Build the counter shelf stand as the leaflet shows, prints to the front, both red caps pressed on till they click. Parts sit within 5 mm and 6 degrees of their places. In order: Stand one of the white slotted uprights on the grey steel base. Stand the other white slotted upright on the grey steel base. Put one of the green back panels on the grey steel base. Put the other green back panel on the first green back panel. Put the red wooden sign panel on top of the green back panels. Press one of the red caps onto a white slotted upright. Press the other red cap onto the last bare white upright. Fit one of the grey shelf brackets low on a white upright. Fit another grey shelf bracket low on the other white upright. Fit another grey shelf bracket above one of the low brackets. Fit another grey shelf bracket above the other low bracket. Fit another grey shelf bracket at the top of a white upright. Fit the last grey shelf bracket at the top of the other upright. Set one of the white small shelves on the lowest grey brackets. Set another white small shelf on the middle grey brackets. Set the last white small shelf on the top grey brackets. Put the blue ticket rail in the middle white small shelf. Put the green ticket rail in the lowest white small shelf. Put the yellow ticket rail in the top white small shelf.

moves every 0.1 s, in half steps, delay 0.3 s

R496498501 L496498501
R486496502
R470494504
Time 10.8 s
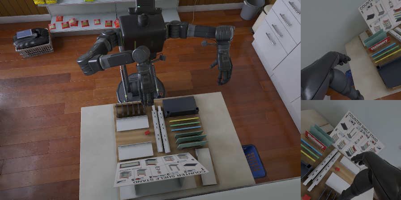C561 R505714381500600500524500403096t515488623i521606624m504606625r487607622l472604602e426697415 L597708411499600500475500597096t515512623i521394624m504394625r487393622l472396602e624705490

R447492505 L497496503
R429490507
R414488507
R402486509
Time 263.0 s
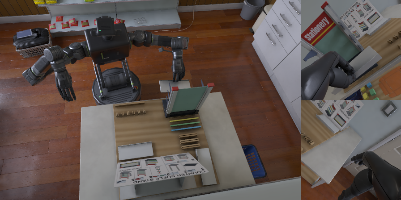C561 R398734396500600500532500405096t515488623i521606624m504606625r487607622l472604602e334740424 L551752428503596472493529596000t515459624i520447626m504446625r488449621l472451609e569762522

L511500456
L504498473
hold
hold
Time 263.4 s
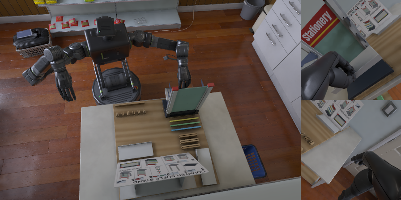C561 R398734396500600500532500405096t515488623i521606624m504606625r487607622l472604602e334740424 L557753416505595469493532595000t515459624i521447626m504446625r488449621l472451609e568764514

L496496501
hold
L498498501497498499500
L499498503489496493500
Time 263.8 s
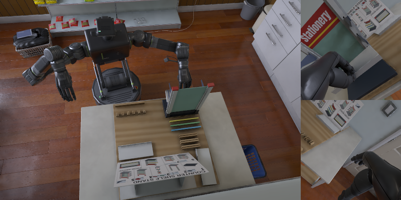C561 R398734396500600500532500405096t515488623i521606624m504606625r487607622l472604602e334740424 L557753415506595468493532594000t515459624i521447626m504446625r488449621l472451609e568764512

L496496506479494488500
L494496508473492483500
L494496506474492485500
L495498504484496490500
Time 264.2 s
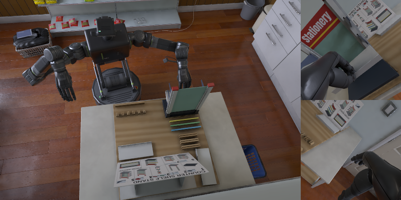C561 R398734396500600500532500405096t515488623i521606624m504606625r487607622l472604602e334740424 L557753414510592462492539592000t515459624i521447626m504446625r488449621l472451609e568765515

hold
hold
hold
Lt501481492i499515494
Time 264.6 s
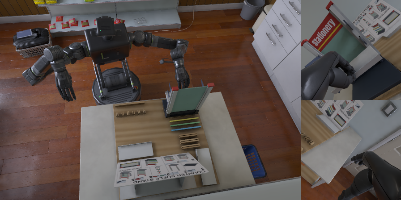C561 R398734396500600500532500405096t515488623i521606624m504606625r487607622l472604602e334740424 L557753415518586452492550586000t515459624i521447626m504446625r488449621l472451609e569766521

hold
hold
L496496501
hold
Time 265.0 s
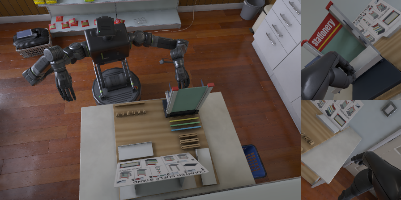C561 R398734396500600500532500405096t515488623i521606624m504606625r487607622l472604602e334740424 L557753415518586452492550586000t515459624i521447626m504446625r488449621l472451609e569766521

hold
hold
L501506502
L503512503498502501500
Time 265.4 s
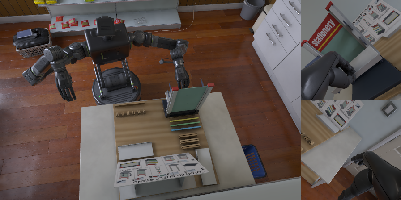C561 R398734396500600500532500405096t515488623i521606624m504606625r487607622l472604602e334740424 L557753415518586452492550586000t515459624i521447626m504446625r488449621l472451609e569766521

L501516504
L501512502500500500500
L499510498506500500500
L500504494511500503500
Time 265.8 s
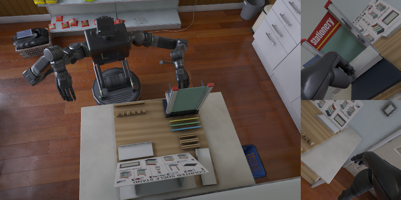C561 R398734396500600500532500405096t515488623i521606624m504606625r487607622l472604602e334740424 L557755415518586452492550586000t515459624i521447626m504446625r488449621l472451609e569766522

L499498492518500503500
L499496490522500503500
L500496487518500503500
L501496485513500502500
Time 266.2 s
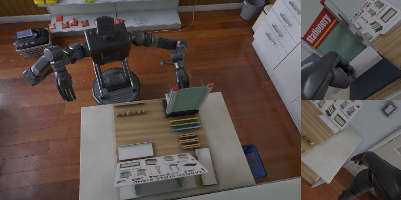C561 R398734396500600500532500405096t515488623i521606624m504606625r487607622l472604602e334740424 L557757414516589458492544590000t515459624i521447626m504446625r488449621l472451609e568767519

L502498487
L502498487
hold
L499500498
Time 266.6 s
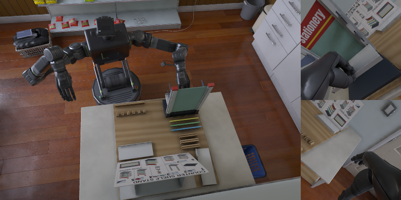C561 R398734396500600500532500405096t515488623i521606624m504606625r487607622l472604602e334740424 L557757411515593467491534594000t515460624i521447626m504446625r488449621l472451609e567766510

L499500503
hold
hold
hold
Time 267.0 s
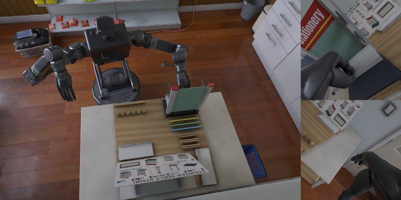C561 R398734396500600500532500405096t515488623i521606624m504606625r487607622l472604602e334740424 L558757410515593467491534593000t515460624i521447626m504446625r488449621l472451609e567766509

L499488503
L498476507
L497472518494494500500
L495474531489490499500
L496484527
L498490513496498499500
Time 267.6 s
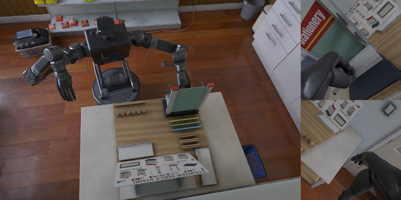C561 R398734396500600500532500405096t515488623i521606624m504606625r487607622l472604602e334740424 L558755411515593468491534594000t515460624i521447626m504446625r488449621l472451609e567765509

hold
hold
hold
L499502504493502498500
